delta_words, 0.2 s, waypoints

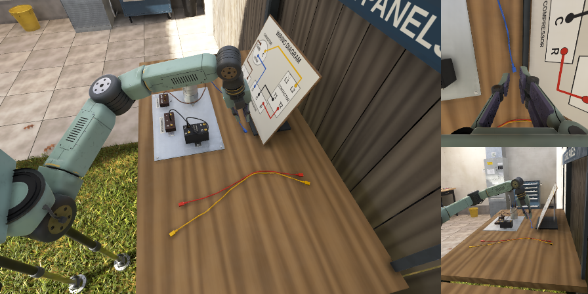R 74 581 600, 22 96 16, 95 -25 18, 19. Base. Camera 1522, 0 79 62, 100 1 0

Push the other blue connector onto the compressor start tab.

R right 5 down 15 away 6 tipnear 3 ccw 2 tipleft 3 B500500500
